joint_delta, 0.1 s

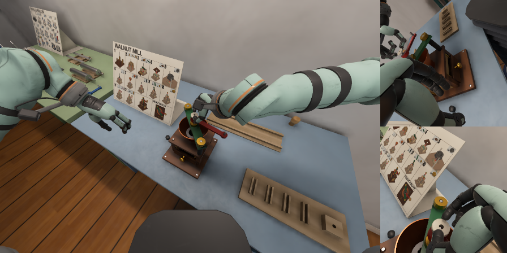R joints 102 60 -78 134 77 -78 140, 437 -11 213, 1 47 -88, 100 0 1, 9, tips 14 24 90, 15 54 91, 5 37 58. L joints 45 70 -12 119 147 -107 -6, 392 226 202, 0 0 -100, 9 100 0, 37, tips 13 -14 104, 18 -64 105, 4 -64 105. Torso joints 204. Base. Head 0 43. Camera 165 1 517, 60 0 -80, 0 -100 0

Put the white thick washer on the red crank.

R494496497501490499505497t500502499i500497499m500500500 L500500500500500500500499t500501500i500500500m500500500 B500500500
